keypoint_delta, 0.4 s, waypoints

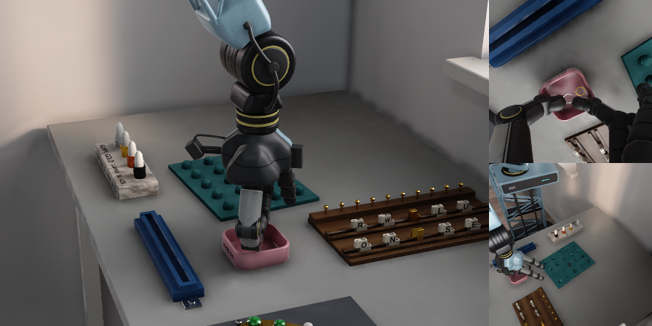R 20 580 1067, 1 100 3, 20 -3 98, 10, tips 0 -20 158, 30 118 162, 0 13 160, -30 118 162. Base. Camera 1390, 0 40 92, 100 0 0

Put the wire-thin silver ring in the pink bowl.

R499479523500500494502500506t500497500i500502499m500504500r500501499 B500500500
